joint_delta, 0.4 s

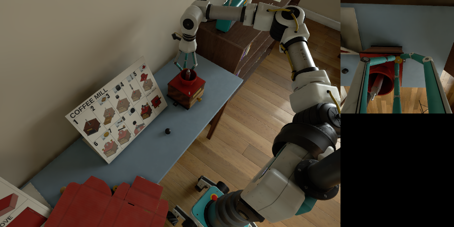R joints 109 46 -115 73 -76 80 -44, 629 -289 123, 0 0 -100, -38 -93 0, 18, tips 0 -13 197, 16 7 199, -13 6 198. Torso joints 322. Base. Camera 150 319 919, 36 -39 -85, -70 -72 3

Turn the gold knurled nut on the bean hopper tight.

R498503505500496499451503t500499500i502501500m498501500 B500500500
